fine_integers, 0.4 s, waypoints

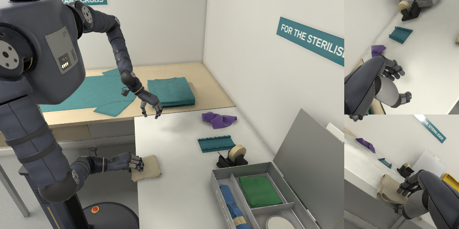R 290 26 861, 62 18 -77, 73 23 64, 23, tips 15 27 124, 21 65 126, 4 65 125, -13 65 122, -27 67 109. L 317 300 952, 1 0 -100, -99 15 -1, 41, tips 16 -19 124, 21 -75 125, 3 -75 125, -13 -76 121, -27 -78 109. Base. Camera 496 -663 1611, -6 83 -56, 100 6 -1
28984,2596,86107,15525,21084,7629,2330,1526,2673,12442,2105,6468,12561,434,6537,12503,-1274,6529,12156,-2747,6747,10925,31732,30037,95172,-20419,23846,-106,4126,1550,-1864,12429,2087,-7490,12520,345,-7490,12529,-1297,-7608,12117,-2726,-7787,10883,0,0,0

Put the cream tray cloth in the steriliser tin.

28794,2557,87240,15527,21081,7642,1611,1532,2903,12481,2105,6351,12491,335,6469,12503,-1275,5976,12159,-2748,6196,10924,31746,30042,95160,-20422,23848,-104,4149,1581,-1795,12455,2085,-7508,12560,342,-7484,12533,-1294,-7612,12113,-2721,-7803,10882,11,-1,0
